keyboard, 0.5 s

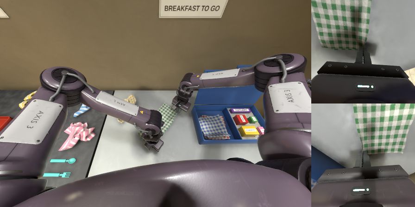R 163 642 393, -1 100 0, -79 -1 62, 2. L -17 641 160, 0 100 0, 79 1 -61, 2. Base. Head -8 54. Camera 668, 0 81 59, 100 0 0

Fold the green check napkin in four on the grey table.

R> d2 f4 s2 z14 L> d2 f4 s2 z14
